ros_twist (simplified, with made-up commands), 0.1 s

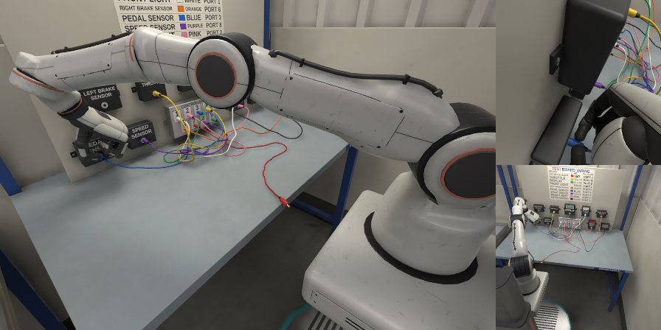R 848 227 66, 30 21 -93, 0 -97 -23, 0, tips 23 51 155, 26 80 158, 10 64 89, -14 61 79, -32 60 73. Base. Camera 89 422 422, 56 -64 -52, -76 -65 -2

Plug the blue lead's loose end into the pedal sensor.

twist: {linear: {x: 0.000, y: 0.000, z: 0.000}, angular: {x: 0.00, y: 0.00, z: 0.00}}
gripper: {position: 0.005}
thumb: {thumb_x: 0.005, thumb_y: -0.024, thumb_z: 0.000}
index: {index_x: -0.001, index_y: 0.036, index_z: 0.000}
middle: {middle_x: 0.000, middle_y: -0.005, middle_z: 0.015}
ring: {ring_x: 0.001, ring_y: -0.005, ring_z: 0.012}
little: {little_x: 0.000, little_y: 0.000, little_z: 0.000}
cmd_vel: {linear: {x: 0.000, y: 0.000}, angular: {z: 0.00}}
